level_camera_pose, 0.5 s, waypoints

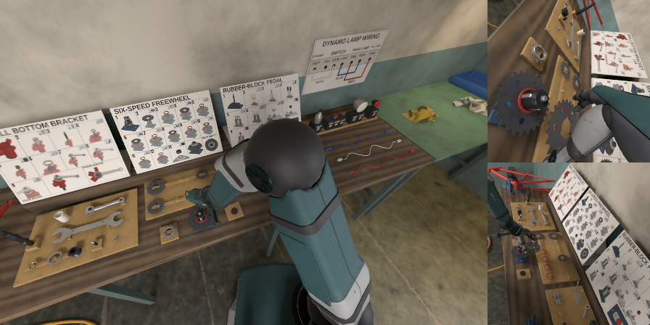R -156 690 388, 14 88 45, -98 4 22, 96, tips 15 -4 125, 23 123 116, 5 106 125. Base. Camera 796, 0 77 64, 100 0 0
R461672347514588545402504522096t500500500i500500500m500500500 B500500500

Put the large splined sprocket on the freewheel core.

R457673332509589544401505511089t500504501i500499500m499495500
